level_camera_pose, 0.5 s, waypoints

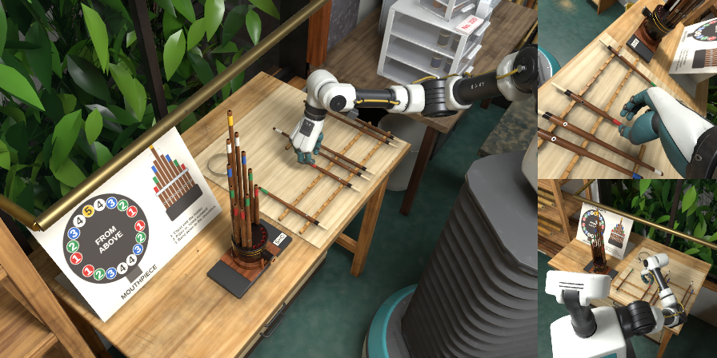R 126 1064 994, 18 96 23, -59 29 -76, 14, tips 15 32 124, 24 61 125, 6 62 126, -10 40 66, -22 39 59. Base. Camera 1136, 0 76 65, 100 0 0
R532766499518596523441529424014t500500500i500500500m500500500r500500500l500500500 B500500500

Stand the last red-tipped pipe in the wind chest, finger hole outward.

R532777500518596523441529425014
